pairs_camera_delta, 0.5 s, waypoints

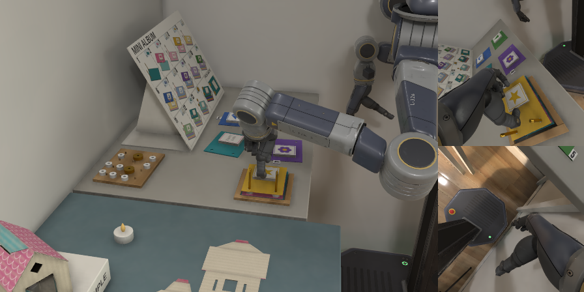R 463 -58 1493, 62 76 19, -76 53 38, 96, tips 15 -12 123, 21 106 124, 4 106 125, -13 107 122, -28 104 102. L 106 52 1131, 0 89 46, -22 45 -86, 37, tips 15 -11 114, 15 -82 115, 6 -43 70, -10 -40 61, -22 -40 55. Base. Camera 1401, 0 -89 -46

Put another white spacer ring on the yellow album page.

R: position x=+0 y=+0 z=+1 | L: position x=+0 y=-14 z=-8 rotation rx=-0.1 ry=-0.1 rz=-0.1 grip=+1 thumb thumb_x=+0 thumb_y=+0 thumb_z=+0 index index_x=+0 index_y=-1 index_z=-1 middle middle_x=+0 middle_y=+0 middle_z=+5 ring ring_x=+0 ring_y=+0 ring_z=+4 little little_x=+0 little_y=+1 little_z=+4 | base forward=+1 left=+0 turn_left=+0.0
